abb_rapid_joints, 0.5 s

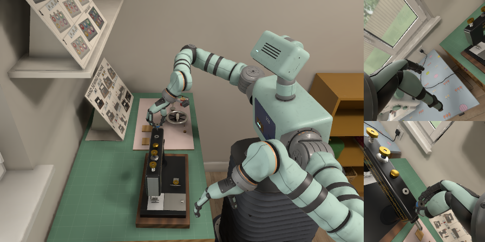R joints 95 65 -66 121 95 -98 105, 512 -125 261, 0 0 -100, 100 8 0, 15, tips 12 24 105, 20 52 106, 5 52 105. L joints 14 93 31 125 122 -107 74, 413 363 343, 0 0 -100, -100 0 0, 81, tips 13 10 103, 18 -89 104, 3 -90 105. Torso joints 189. Base. Camera 604 809 966, -16 -79 -59, -98 18 3
T_ROB_R: MoveAbsJ [95.5,64.9,-66.4,120.9,95.4,-97.8,105.0], vmax, fine, tool0;
T_ROB_R: g_MoveTo 14.9;
T_ROB_R: Set_thumb [12.0,24.2,104.6];
T_ROB_R: Set_index [19.8,51.6,105.6];
T_ROB_R: Set_middle [4.8,51.8,104.9];
T_ROB_L: MoveAbsJ [14.4,93.2,31.4,125.4,122.1,-106.5,74.3], vmax, fine, tool0;
T_ROB_L: g_MoveTo 80.6;
T_ROB_L: Set_thumb [12.7,10.3,103.3];
T_ROB_L: Set_index [17.8,-89.0,104.3];
T_ROB_L: Set_middle [3.4,-89.5,105.2];
Set_torso [188.6];
Set_base [0.0,0.0,0.0];

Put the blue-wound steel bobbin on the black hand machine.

T_ROB_R: MoveAbsJ [94.6,64.6,-66.6,121.0,94.1,-97.4,105.2], vmax, fine, tool0;
T_ROB_R: g_MoveTo 0.1;
T_ROB_R: Set_thumb [12.2,27.5,104.0];
T_ROB_R: Set_index [19.3,49.6,104.9];
T_ROB_R: Set_middle [5.6,49.2,104.1];
Set_base [-0.1,0.0,0.0];
